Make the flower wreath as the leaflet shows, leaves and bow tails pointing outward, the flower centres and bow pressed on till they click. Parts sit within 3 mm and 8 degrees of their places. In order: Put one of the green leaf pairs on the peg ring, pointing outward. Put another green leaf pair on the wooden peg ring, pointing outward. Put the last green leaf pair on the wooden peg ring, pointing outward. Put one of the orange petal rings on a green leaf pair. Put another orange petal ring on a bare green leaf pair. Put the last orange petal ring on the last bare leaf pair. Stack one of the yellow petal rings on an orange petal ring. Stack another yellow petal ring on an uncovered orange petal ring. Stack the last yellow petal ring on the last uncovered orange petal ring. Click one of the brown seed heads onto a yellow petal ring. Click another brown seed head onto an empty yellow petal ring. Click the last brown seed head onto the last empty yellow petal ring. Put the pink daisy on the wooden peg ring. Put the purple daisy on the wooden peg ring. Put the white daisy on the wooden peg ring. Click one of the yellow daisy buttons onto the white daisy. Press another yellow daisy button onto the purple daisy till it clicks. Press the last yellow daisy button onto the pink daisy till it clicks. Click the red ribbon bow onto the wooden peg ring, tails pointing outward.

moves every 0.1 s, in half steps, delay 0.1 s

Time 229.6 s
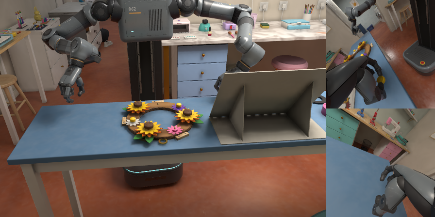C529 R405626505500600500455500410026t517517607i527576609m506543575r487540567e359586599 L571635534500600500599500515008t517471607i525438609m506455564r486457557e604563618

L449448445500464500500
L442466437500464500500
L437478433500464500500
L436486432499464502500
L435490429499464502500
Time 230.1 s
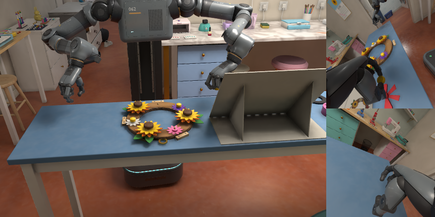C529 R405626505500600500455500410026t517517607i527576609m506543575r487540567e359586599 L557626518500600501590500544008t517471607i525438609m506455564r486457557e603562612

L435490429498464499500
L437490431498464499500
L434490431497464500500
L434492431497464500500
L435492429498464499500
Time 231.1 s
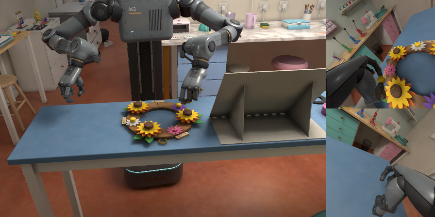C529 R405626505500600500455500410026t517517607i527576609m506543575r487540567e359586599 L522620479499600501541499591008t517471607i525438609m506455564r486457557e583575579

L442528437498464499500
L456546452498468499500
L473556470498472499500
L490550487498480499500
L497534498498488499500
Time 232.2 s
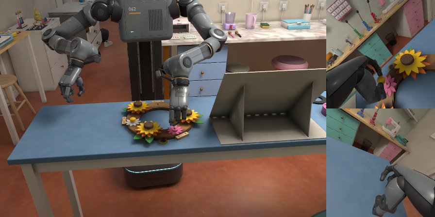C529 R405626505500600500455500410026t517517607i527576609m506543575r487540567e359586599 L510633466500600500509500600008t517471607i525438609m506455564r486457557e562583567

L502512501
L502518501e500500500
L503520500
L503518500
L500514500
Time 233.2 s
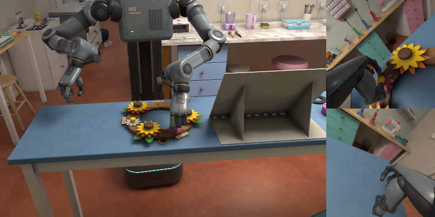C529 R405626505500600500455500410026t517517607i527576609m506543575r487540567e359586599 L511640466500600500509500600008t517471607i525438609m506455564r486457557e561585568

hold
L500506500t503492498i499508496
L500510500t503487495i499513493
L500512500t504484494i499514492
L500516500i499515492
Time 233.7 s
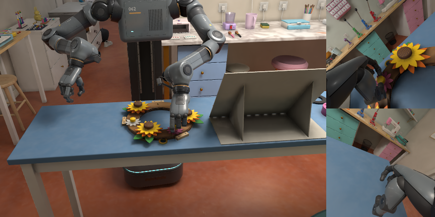C529 R405626505500600500455500410026t517517607i527576609m506543575r487540567e359586599 L511641466500600499509501600008t517471607i525438608m506455564r486457557e561586568

L500520500
L500522500
hold
hold
L500510500
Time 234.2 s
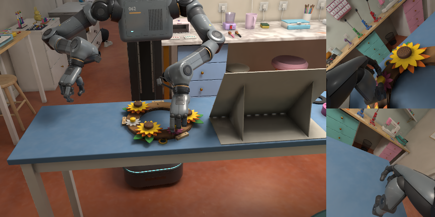C529 R405626506500600500456500410026t517517607i527576609m506543575r487540567e359586599 L511641466500600499509501600008t517471607i525438608m506455564r486457557e561586568

L500502500t503487496i499511495
L500500500t501496498i500504498
Lt500501500i500499500
Lt500502500
Lt500503500i500498500
Lt500503500i500498500
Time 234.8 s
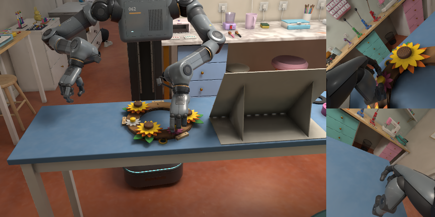C529 R405626505500600500455500410026t517517607i527576609m506543575r487540567e359586599 L511641466500600500509500600010t517473607i525437609m506455564r486457557e561586568

Lt500504500i500496500
L500500500i500496500m500500501
Lt500501500i500496500m500501505r500501505
Lm500500506
L500498500m500500506r500501505
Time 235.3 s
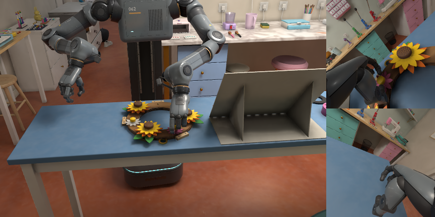C529 R405626505500600500455500410026t517517607i527576609m506543575r487540567e359586599 L511641466500600500509500600016t517477607i526432609m506456567r487458560e561586568

L500490500t501500500m500500506r500501505
L502478501r500501504
L504456508500498500500m500500503r500501503
L510438520500496500500
L524438545500496500500r500500501e555482523
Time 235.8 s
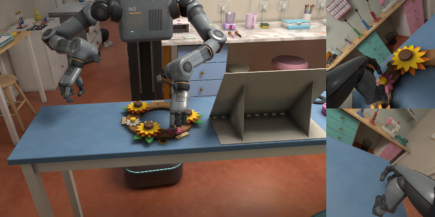C529 R405626505500600500455500410026t517517607i527576609m506543575r487540567e359586599 L511636467500600500508500600017t517477607i526431609m506456574r487460566e563584568

L540454570500496500500t500497500i500502500
L549476584503494500500t500496499i500503499
L555494591503494500500t500498500i500502500
L556506589503496500500t500497499i500504499m500500499r500500499
L560512587503496500500t501492498i500508497m500500497r500500497
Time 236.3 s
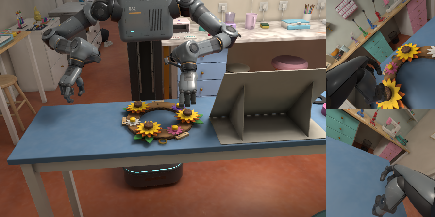C529 R405626505500600500456500410026t517517607i527576609m506543575r487540567e359586599 L521626485500600499503501600013t518474607i526433608m506456575r487460567e580583581

L566516582501494498500t500501500i500501500m500500501r500500501e562486581
L571516578500494500500i500497502r500500501
L577518567502494501500t499505502m500500502
L587520557
L593520539503496500500i500499500
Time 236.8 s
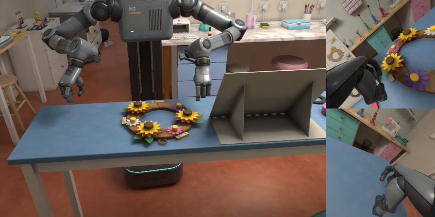C529 R405626505500600500455500410026t517517607i527576609m506543575r487540567e359586599 L540629507500600499498501600012t517474607i526435609m506456575r487460566e596579603

L596522522503494500500
L588526509500494500500e517466538
L573530499500496500500
L547528497
L521524498500498500500
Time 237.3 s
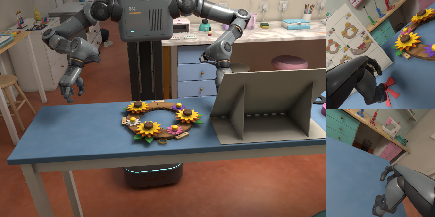C529 R405626505500600500455500410026t517517607i527576609m506543575r487540567e359586599 L565637513500600500494500600013t517474608i526434609m506456575r487460566e603570617

L506514499
hold
hold
L500508500
L500516500
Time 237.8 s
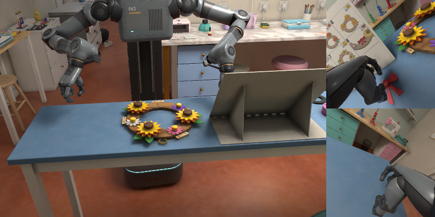C529 R405626505500600500455500410026t517517607i527576609m506543575r487540567e359586599 L566639513500600500493500600013t517474608i526434609m506456575r487460566e603571618

L502524501
L503526500
L501524498
L500520500
L502514501
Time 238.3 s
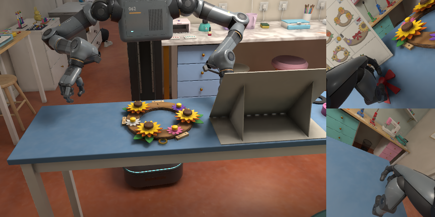C529 R405626505500600500455500410026t517517607i527576609m506543575r487540567e359586599 L566646513500600500493500600013t517474608i526434609m506456575r487460566e601576617

L500508500
L500504500
hold
Lt500497500i500503500
Lt500495500i499505500
hold
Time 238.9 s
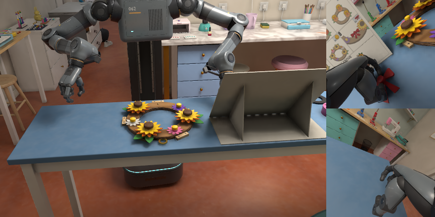C529 R405626505500600500455500410026t517517607i527576609m506543575r487540567e359586599 L567647513500600500493500600011t517473608i526435609m506456575r487460566e601576617

Li499505500
Lt500501499i500502499
Lt501498498i500505497m500500498r500500499
Lt501493497i499507496m500500497r500500497
Lt501492497i499508496m500500497
Lt501491497i499508496m500500497r500500497
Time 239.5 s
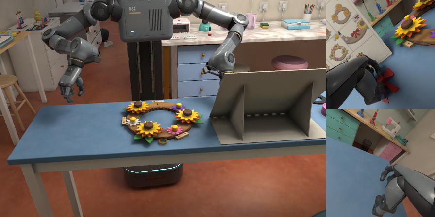C529 R405626505500600500455500410026t517517607i527576609m506543575r487540567e359586599 L567647513500600500493500600006t517470607i525440608m506456572r487460564e601576617

Lm500500497r500500497
Li499509496m500500497r500500497
Lm500500497r500500497
hold
Lm500500497r500499497
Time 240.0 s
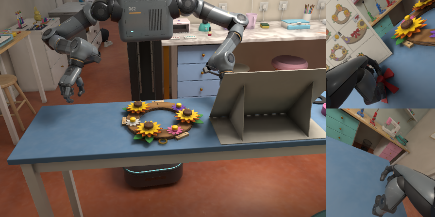C529 R405626505500600500455500410026t517517607i527576609m506543575r487540567e359586599 L567647513500600500493500600006t516470607i525440609m506456568r487460560e601576617

L499490502
L496474502t502491497m500500497
L484452501501502498500r500499499
L470436503501504498500
L441442506500506500500
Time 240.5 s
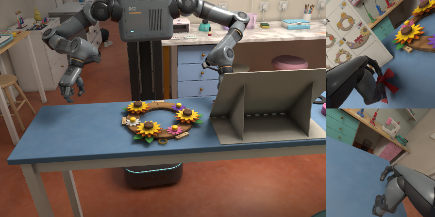C529 R405626505500600500455500410026t517517607i527576609m506543575r487540567e359586599 L564640513500600500494500600006t516470607i525440609m506456564r487458557e602573617

L413460510500506500500
L397478511500504500500e485530466
L394492511500504500500e478538459
L393498510500506500500e472544454
L392500511502506501500
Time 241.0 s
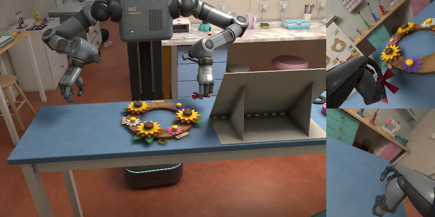C529 R405626505500600500455500410026t517517607i527576609m506543575r487540567e359586599 L539632515500600500499500600006t516470607i525440609m506456564r487458557e599577610

L393500513502506501500
L394498511500506500500
L392500511500506500500
L394502511500504500500e443534445
L407508511500504500500
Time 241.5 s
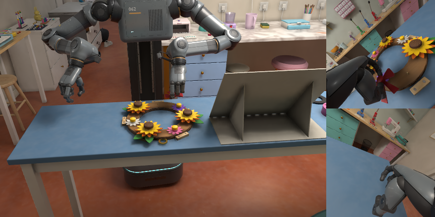C529 R405626505500600500455500410026t517517607i527576609m506543575r487540567e359586599 L507632519500600500504500600006t516470607i525440609m506456564r487458557e584592593

L421512509500504500500
L450518507499504502500
L475518504
L492514501
hold
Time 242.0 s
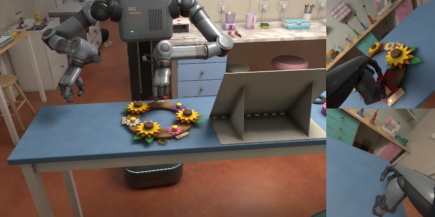C529 R405626505500600500455500410026t517517607i527576609m506543575r487540567e359586599 L494636520500600500507500600006t516470607i525440609m506456564r487458557e576597588

hold
hold
L500504500
L500510500
L500514500
L500514500500498500500
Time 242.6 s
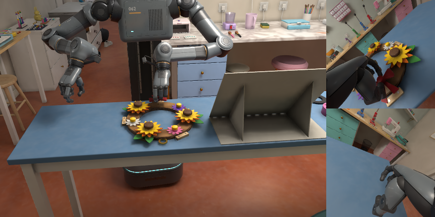C529 R405626505500600500455500410026t517517607i527576609m506543575r487540567e359586599 L494638520500600500507500600006t516470607i525440609m506456564r487458557e576597589

L500514500
L500512500
L500510500
L500510500
L500510500
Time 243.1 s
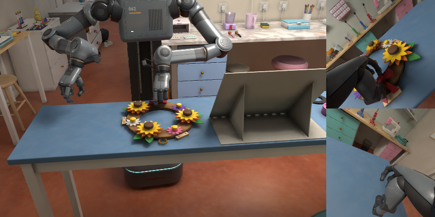C529 R405626505500600500455500410026t517517607i527576609m506543575r487540567e359586599 L494642520500600500506500600006t516470607i525440609m506456564r487458557e575599590

L500508500
L500506500
hold
hold
L500506500
L500512500
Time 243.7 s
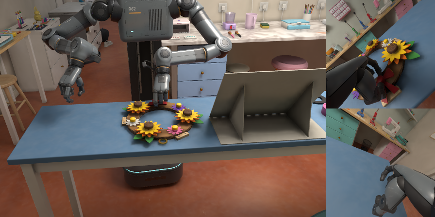C529 R405626505500600500455500410026t517517607i527576609m506543575r487540567e359586599 L494643520500600499506501600006t516470607i525440609m506456564r487458557e575599590

L500516500
L500520500t503492498m500499499r500499499
L500524500
L500528500
hold
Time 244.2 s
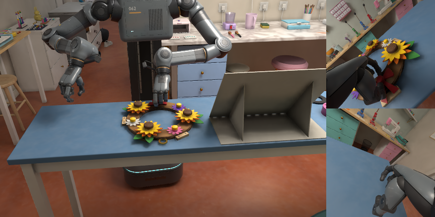C529 R405626506500600500456500410026t517517607i527576609m506543575r487540567e359586599 L494643520499600499506501600006t516470606i525440608m506455563r486457556e575599591

hold
L500512500e502496497
L500502500t502494498i500507497
L500500500t501498499i500503499
Lt500501500i500499500
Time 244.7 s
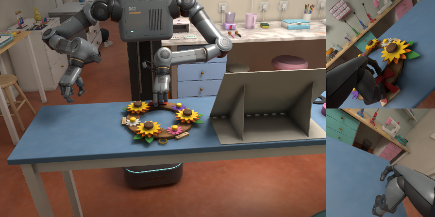C529 R405626505500600500455500410026t517517607i527576609m506543575r487540567e359586599 L494643520499600500506500600006t516470606i525440608m506455563r486457556e575598590

Lt500502500
Lt500502500i500498500
Lt500503500i500498500
Lt500505501i500494500m500500502r500501502
Lt501506501m500501505r500501505
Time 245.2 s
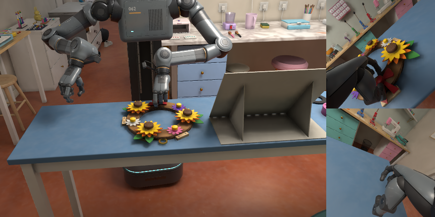C529 R405626505500600500455500410026t517517607i527576609m506543575r487540567e359586599 L494643520500600500506500600011t516473606i525437608m506455563r486457556e575598590

Lt501506501m500500506r500501505
Lt502504501i500498500m500500506r500501505
Lt501503501m500500506r500501505
L500494500r500501505
L499482502t501502501m500501503
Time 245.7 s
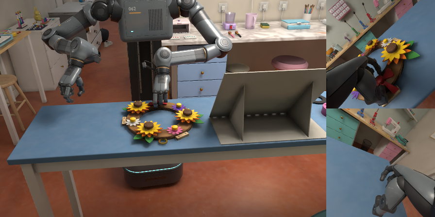C529 R405626505500600500455500410026t517517607i527576609m506543575r487540567e359586599 L494643520500600500506500600019t517479607i526431609m506456573r487459564e575598589

L493462502t500499501
L484446505t500496500
L459442515
L436448522t499502500i500496501
L424454525t500506500i501493501e443502453
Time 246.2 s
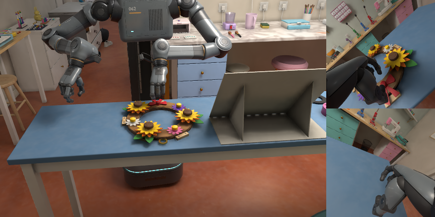C529 R405626505500600500455500410026t517517607i527576609m506543575r487540567e359586599 L488631522499600500506501600017t518477608i526431609m506456575r487459566e570598584

L421456526501500498500t500506500
L420458527i500496500
L422460527
L426468525
L437480521
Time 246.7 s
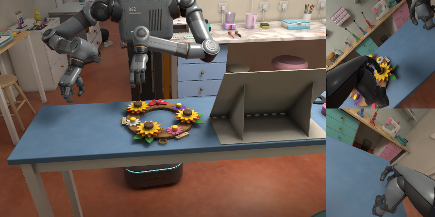C529 R405626505500600500455500410026t517517607i527576609m506543575r487540567e359586599 L466619529500600500506500600026t517483608i527424609m506456575r487459566e551598573

L460498513
L484512505
L496512502
hold
hold
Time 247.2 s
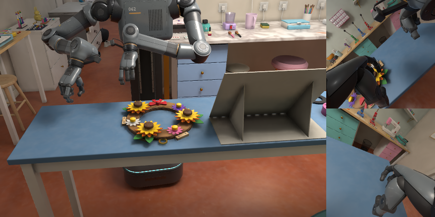C529 R405626505500600500455500410026t517517607i527576609m506543575r487540567e359586599 L458620532500600500506500600027t517483608i527424609m506456575r487459566e546599571

hold
hold
hold
hold
hold
